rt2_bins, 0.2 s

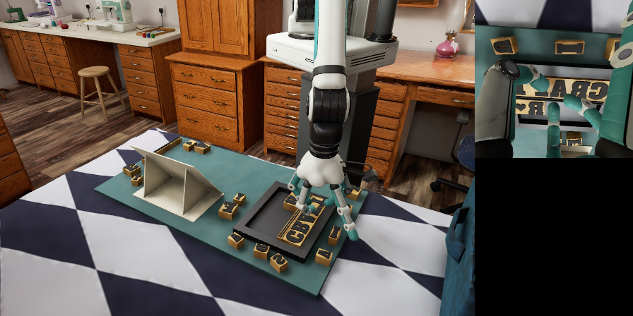R 401 445 72, -2 -1 -100, 91 -41 -2, 29, tips 0 -23 132, 112 -37 130, 13 18 132, -13 18 132, -111 -36 130. Base. Camera 847 866 567, -42 -74 -52, -86 51 -4

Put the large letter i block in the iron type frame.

0 127 150 125 128 125 65 212 128 129 128 128 128 128 128 128 128 128 128 128 129 128 129 128 128 128
